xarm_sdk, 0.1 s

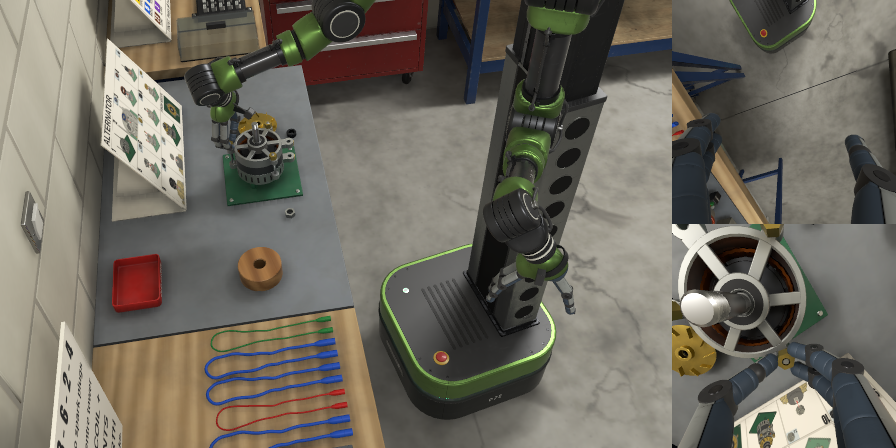R 606 -291 139, 3 4 -100, 65 76 5, 10, tips 0 -14 146, 12 12 148, -12 14 147. L 199 481 256, 0 0 -100, -81 59 0, 126, tips 0 75 145, 12 -74 147, -12 -74 147. Base. Camera 798 1129 1439, -20 -62 -76, -94 34 -3
right.set_servo_cartesian([605.9, -291.2, 138.6, 177.2, -0.1, 139.3])
right.set_gripper_position(70)
right.move_thumb(0.0, -14.3, 146.0)
right.move_index(11.5, 12.5, 147.5)
right.move_middle(-11.5, 13.9, 146.8)
left.set_servo_cartesian([198.5, 480.7, 256.3, -179.9, 0.0, -126.1])
left.set_gripper_position(850)
left.move_thumb(0.0, 75.2, 145.4)
left.move_index(11.5, -74.1, 146.5)
left.move_middle(-11.5, -74.1, 146.5)
base.move(0.0, 0.0, 0.0)

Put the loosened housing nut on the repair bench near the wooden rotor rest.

right.set_servo_cartesian([606.8, -291.3, 137.8, 177.2, -0.1, 170.6])
right.set_gripper_position(0)
right.move_thumb(0.0, -8.8, 143.0)
right.move_index(11.5, 7.6, 145.0)
right.move_middle(-11.5, 10.4, 145.3)
left.set_servo_cartesian([198.8, 480.9, 256.1, -179.9, 0.0, -126.1])
